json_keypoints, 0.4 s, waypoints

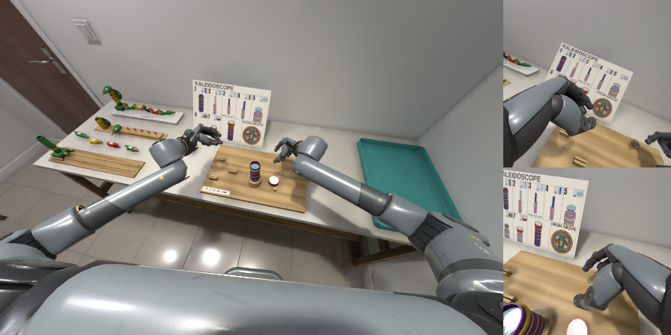R 615 -64 134, 1 50 -86, 98 -16 -8, 32, tips 17 12 124, 26 77 125, 6 44 75, -13 40 66. L 595 185 229, 35 -74 -57, -90 -43 0, 16, tips 17 -31 124, 25 -64 125, 6 -63 124, -13 -40 66. Base. Head 5 54. Camera 123 7 706, 58 5 -81, 9 -100 0
{"right": {"points": [613.3, -124.4, 237.7, 589.3, -59.9, 136.0, 640.8, -68.4, 131.8], "thumb": [17.2, 11.6, 123.6], "index": [26.3, 77.3, 124.7], "middle": [5.6, 43.7, 74.6], "ring": [-13.1, 40.0, 66.3]}, "left": {"points": [553.3, 273.7, 297.3, 579.2, 176.9, 228.8, 611.8, 192.4, 228.8], "thumb": [16.5, -30.6, 123.6], "index": [25.0, -63.5, 125.0], "middle": [5.6, -62.8, 124.5], "ring": [-13.1, -40.2, 66.3]}, "base": [0.0, 0.0, 0.000], "head": [0.091, 0.943]}

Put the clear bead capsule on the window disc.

{"right": {"points": [624.5, -192.1, 186.5, 638.7, -104.8, 101.1, 683.2, -133.8, 95.6], "thumb": [16.9, 12.0, 123.8], "index": [26.5, 80.7, 125.0], "middle": [5.6, 43.7, 75.7], "ring": [-13.1, 40.0, 67.5]}, "left": {"points": [553.2, 273.7, 297.4, 579.2, 176.9, 228.9, 611.7, 192.3, 229.0], "thumb": [16.6, -31.1, 123.6], "index": [25.3, -63.7, 125.0], "middle": [5.6, -63.2, 124.5], "ring": [-13.3, -40.7, 66.0]}}
